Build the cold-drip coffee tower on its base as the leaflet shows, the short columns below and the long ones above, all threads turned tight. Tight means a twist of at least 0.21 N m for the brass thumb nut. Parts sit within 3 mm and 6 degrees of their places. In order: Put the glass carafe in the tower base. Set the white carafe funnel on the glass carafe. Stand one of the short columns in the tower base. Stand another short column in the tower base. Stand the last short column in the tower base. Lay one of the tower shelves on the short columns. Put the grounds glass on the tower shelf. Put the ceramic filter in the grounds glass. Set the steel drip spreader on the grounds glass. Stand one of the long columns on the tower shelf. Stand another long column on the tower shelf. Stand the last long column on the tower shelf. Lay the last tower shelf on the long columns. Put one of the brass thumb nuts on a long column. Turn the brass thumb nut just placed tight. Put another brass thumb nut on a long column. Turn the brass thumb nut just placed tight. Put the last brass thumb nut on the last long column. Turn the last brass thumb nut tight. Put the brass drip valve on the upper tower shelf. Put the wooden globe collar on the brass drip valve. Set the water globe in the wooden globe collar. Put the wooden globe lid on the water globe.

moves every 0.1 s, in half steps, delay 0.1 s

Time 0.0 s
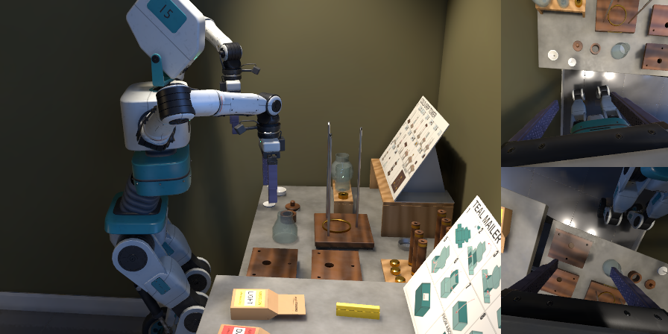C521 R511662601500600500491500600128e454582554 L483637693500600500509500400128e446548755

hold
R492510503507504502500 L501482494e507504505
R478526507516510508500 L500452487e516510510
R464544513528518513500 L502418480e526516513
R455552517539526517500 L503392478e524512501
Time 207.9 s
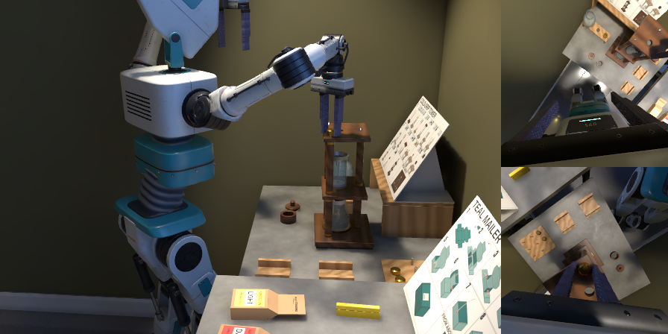C521 R560626629500600501419500558039e527564561 L486566690500600500561500421128e424529721

R500500500499382498500
R500500500498382501500
R500500500500382500500
R500502500500382500500e510520497
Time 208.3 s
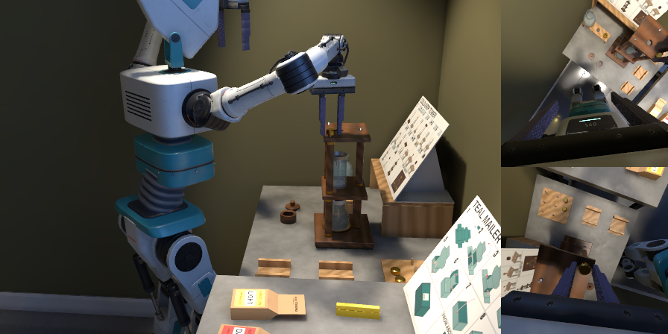C521 R560626629500600500404500474039e529567561 L486566690500600500561500421128e424529721

R500500500500380500500
R502500499500380500500
R500500500500382500500
R500500500502382499500
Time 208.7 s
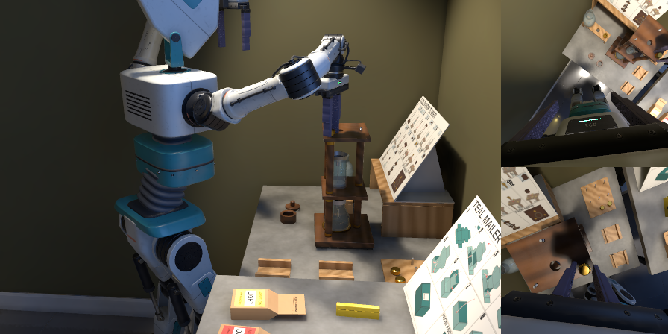C521 R560626628499600500461500408039e530570561 L486566690500600500561500421128e424529721

R500500500502390499477
R500500500500432500500
R500500500500476500500
hold
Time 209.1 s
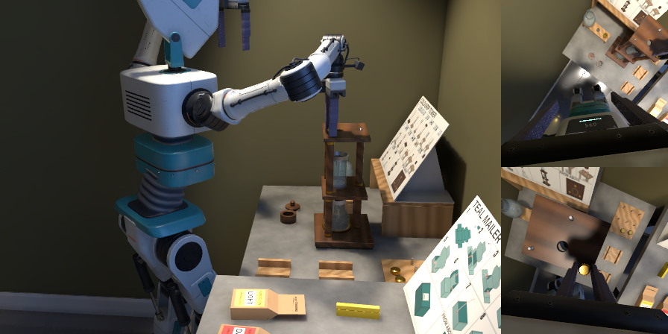C521 R560626629500600500513500401027e531571560 L486566690500600500561500421128e424529721

hold
hold
R500500500500550500500e501502502
R500500500500600500500
R500500500500616500500
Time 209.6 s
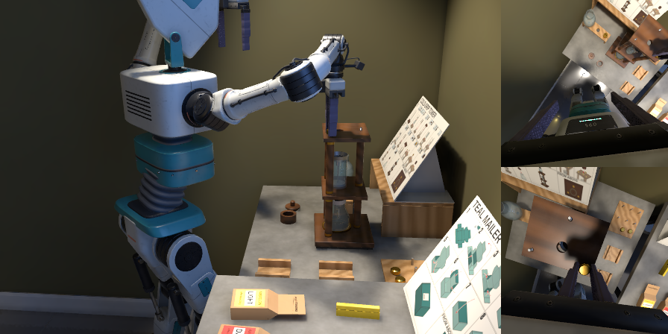C521 R560626629500600500487500401027e531571560 L486566690500600500561500421128e424529721

R500500500500618500500
R500500500500618500500
R500500500500618500500e497490502
R500500500500620500500
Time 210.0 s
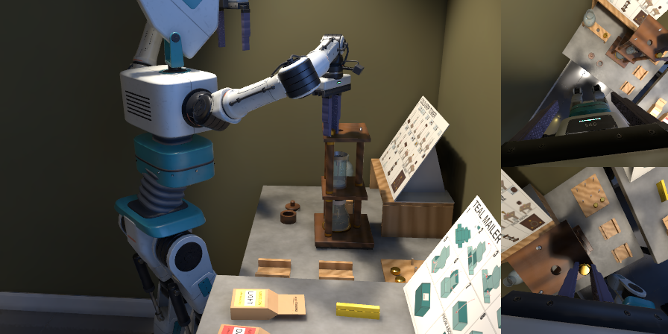C521 R560626629500600500415500447027e529568560 L486566690500600500561500421128e424529721

R500500500500620500500
R500500500500618500500
R500500500501618502500
R500500500501618502500e492488503
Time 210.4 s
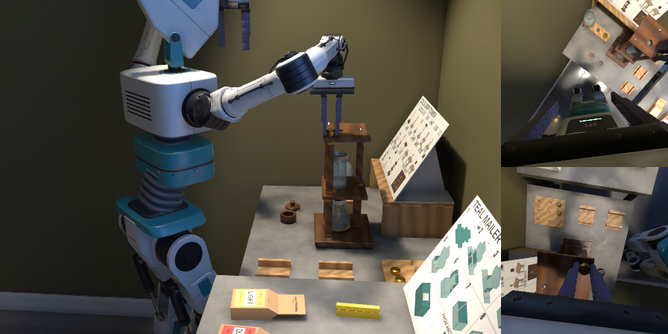C521 R560626628500600500406500533027e528565561 L486566690500600500561500421128e424529721

R500500500500620500500
R500500500500620500500
R500500500501618502500
R500500500501618502500
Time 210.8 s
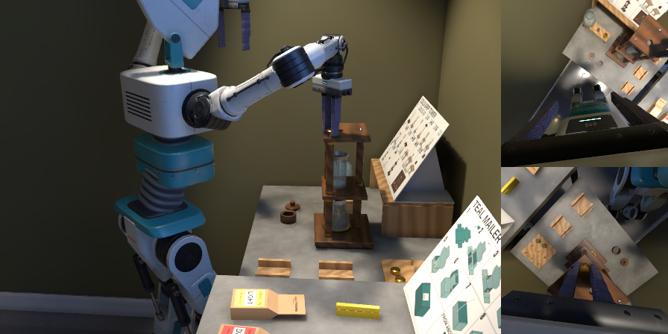C521 R560626629500600500467500595027e525560562 L486566690500600500561500421128e424529720

R500500500500618500500
R500500500500618500500e489478506
R500500500501620502500
R500500500500620500500
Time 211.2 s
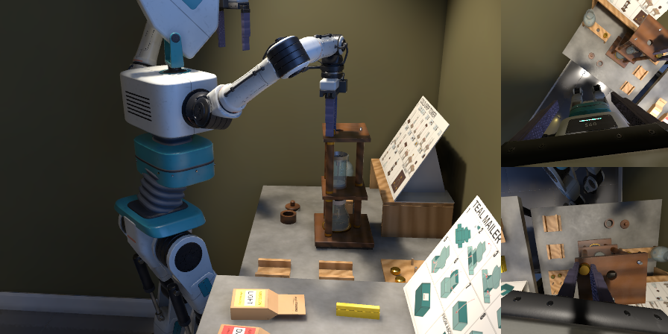C521 R560626629500600500553500585027e523555563 L486566690500600500561500421128e424529721

R500500500500618500500
R500500500500618500500
R500500500500610500512
R500500500500570500500
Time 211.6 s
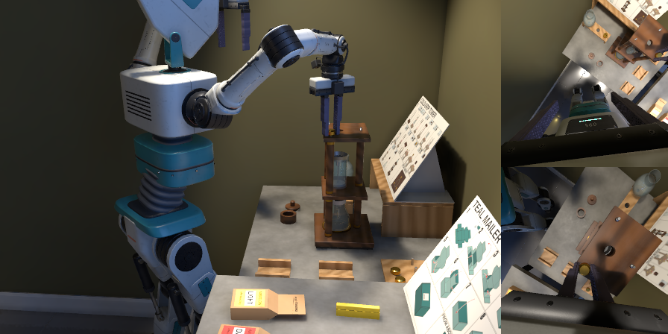C521 R560626629500600500599500512027e518548567 L486566690500600500561500421128e424529721

hold
hold
hold
hold
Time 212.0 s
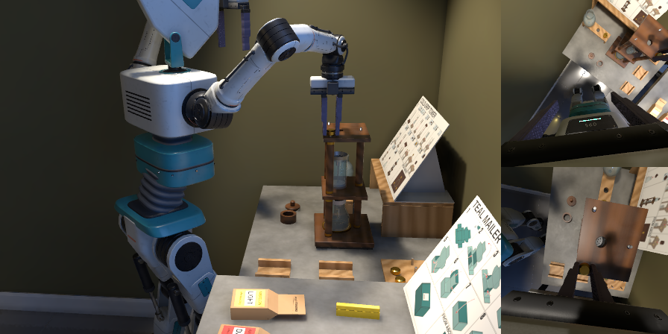C521 R560626629500600500600500492039e517547568 L486566690500600500561500421128e424529721

R500500500500492500500
R500500500500450500500
R500502500500406500500
R502502499500386500500
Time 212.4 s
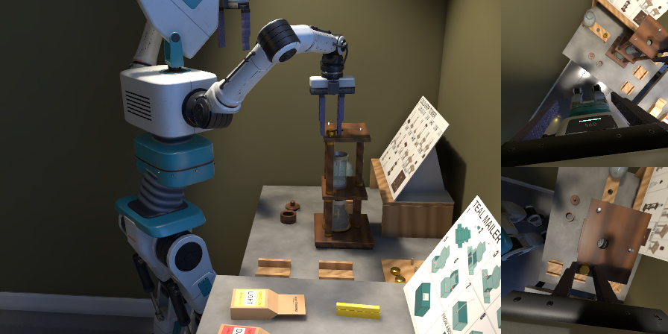C521 R560626629500600500598500517039e520550566 L486566690500600500561500421128e424529721

R502500499500382500500
R500500500500382500500
R500500500499382498500
R500500500499382498500
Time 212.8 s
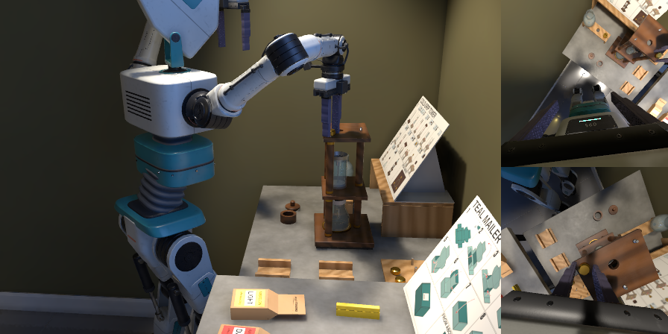C521 R560626629500600500549500587039e524557563 L486566690500600500561500421128e424529721

R500500500500380500500
R500500500500380500500
R500500500500382500500
R500500500500382500500
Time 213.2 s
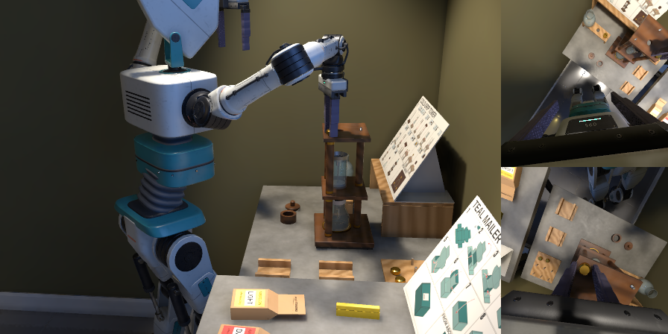C521 R560626629500600501462500593039e526563561 L486566690500600500561500421128e424529721

R500500500499382498500
R500502500499382498500
R500500500500382500500
R500500500498382501500
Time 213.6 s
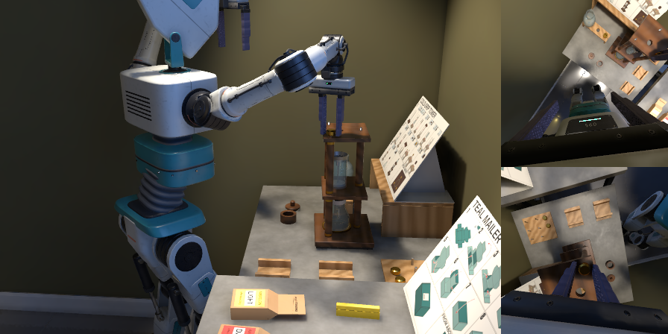C521 R560626628500600500404500529039e528566561 L486566690500600500561500421128e424529721

R500500500500382500500e510518500
R500500500500380500500
R500500500500380500500
R500500500502382499500
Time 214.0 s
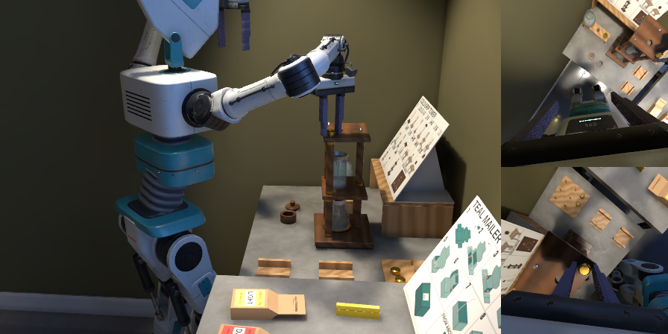C521 R560626629500600500418500443039e530569561 L486566690500600500561500421128e424529721

R500500500502382499500
R500500500499382498500
R500500500499390498477e507514502
R500500500500430500500
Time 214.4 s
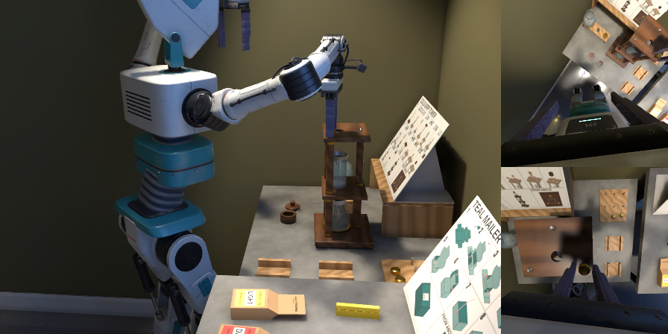C521 R560626629500600500492500400039e531571560 L486566690500600500561500421128e424529721

hold
hold
R500500500500500500500
R500500500
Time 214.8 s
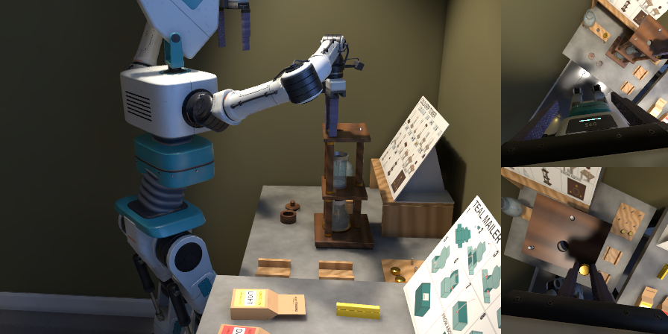C521 R560626629500600500513500401027e531572560 L486566690500600500561500421128e424529720

hold
hold
R500500500500550500500
R500500500500600500500
R500500500500618500500
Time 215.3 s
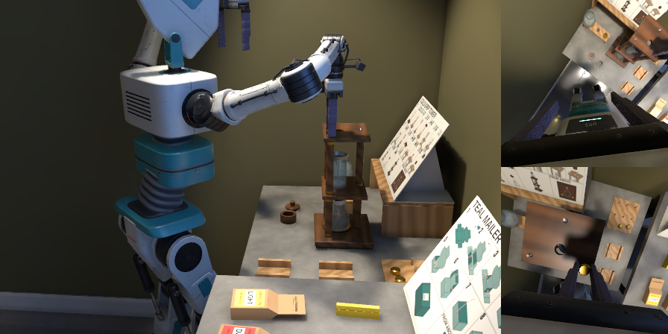C521 R560626629500600500476500403027e531571560 L486566690500600500561500421128e424529720

R500500500500618500500
R500500500500618500500e497492500
R500500500500618500500
R500500500500618500500
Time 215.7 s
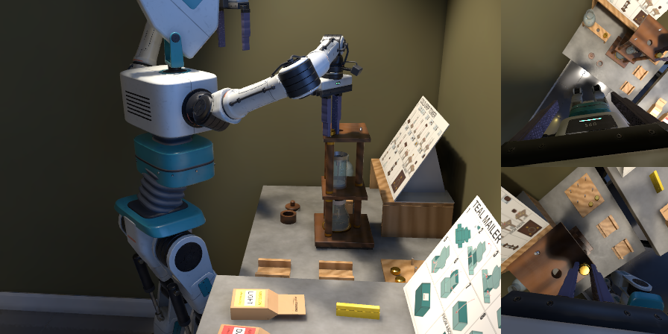C521 R560626628500600500410500457027e530569560 L486566690500600500561500421128e424529721

R500500500500620500500
R500500500500620500500
R500500500500618500500e494490502
R500500500500618500500
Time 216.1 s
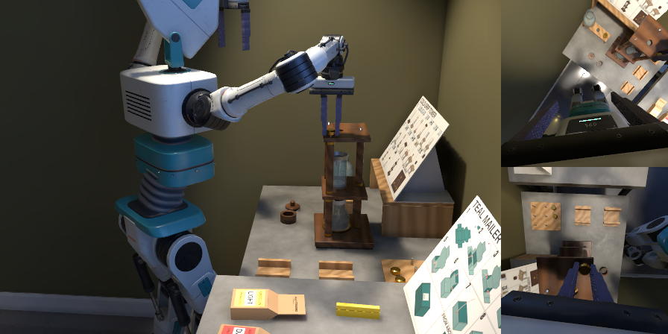C521 R560626628500600500410500544027e528565561 L486566690500600500561500421128e424529721

R500500500500618500500
R500500500500618500500
R500500500500620500500
R500500500500620500500
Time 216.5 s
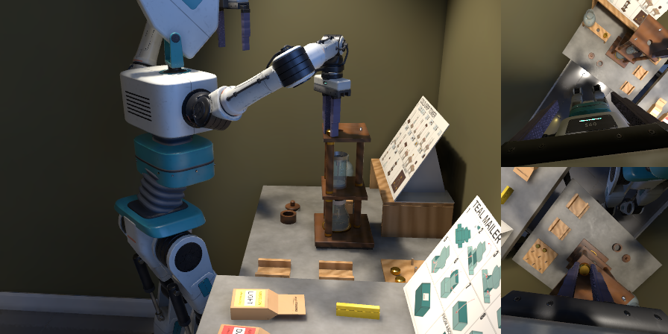C521 R560626629500600500478500598027e526561562 L486566690500600500561500421128e424529720

R500500500500618500500
R500500500500618500500e488480504
R500500500500618500500
R502500499500618500500
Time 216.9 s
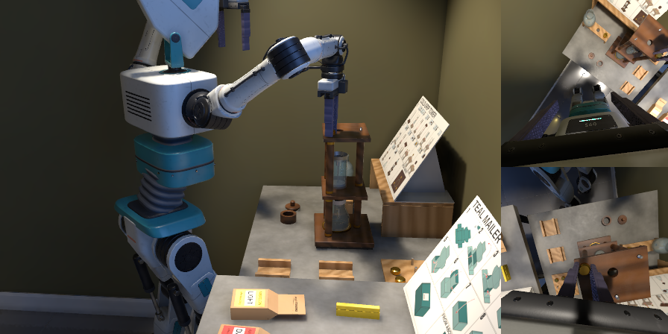C521 R560626629500600500562500578027e523556563 L486566690500600500561500421128e424529720

R500500500500620500500
R500500500500620500500
R500500500500610500512
R500500500500568500500
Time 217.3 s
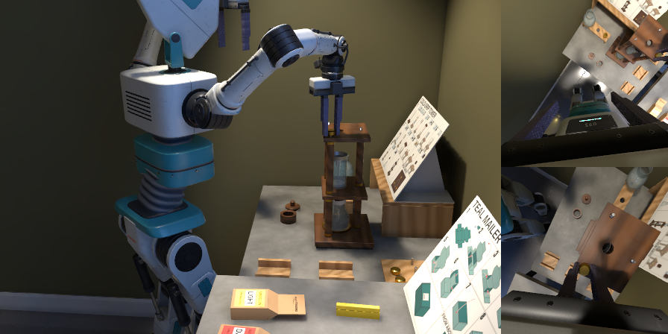C521 R560626629500600500600500502027e518549567 L486566690500600500561500421128e424529720

R502500499500524500500
R502500499
R500500500500492500500
R498500501500450500500
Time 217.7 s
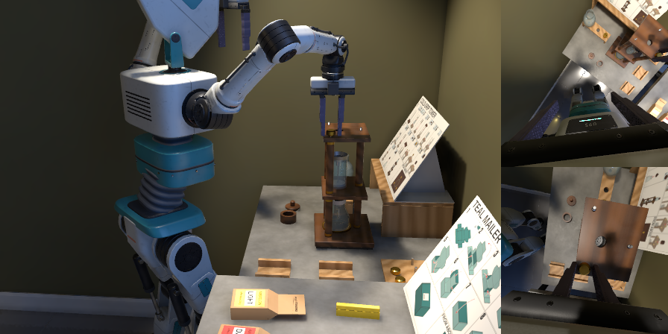C521 R560626628500600500600500494039e518548567 L486566690500600500561500421128e424529720

R500500500500406500500
R502502499500384500500
R502500499500382500500
R500500500500382500500
